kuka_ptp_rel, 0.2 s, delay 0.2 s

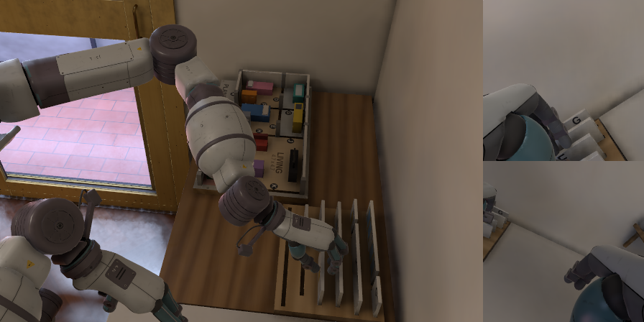R joints 124 43 -76 127 62 -98 81, 651 -74 250, 0 -1 -100, 100 -5 0, 119, tips 21 -14 152, 30 130 154, 6 130 155. L joints 125 47 -105 99 31 -62 87, 912 241 95, 32 7 -95, -93 -20 -32, 17, tips 21 -39 153, 30 -77 155, 5 -76 154. Torso joints 356. Base. Camera 947 -425 1042, -23 68 -70, 95 33 0

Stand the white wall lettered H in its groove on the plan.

R: PTP_REL {A1 0.03, A2 0.02, A3 0.03, A4 0.09, A5 0.02, A6 -0.05, A7 0.06}
L: PTP_REL {A1 -1.26, A2 -0.02, A3 0.16, A4 -0.23, A5 -1.29, A6 0.30, A7 0.67}
L: GRIP(9.0)
L: SET_thumb({thumb_x -0.1, thumb_y -5.0, thumb_z 0.0})
L: SET_index({index_x 0.0, index_y 6.0, index_z 0.0})
L: SET_middle({middle_x 0.0, middle_y 5.0, middle_z 0.0})
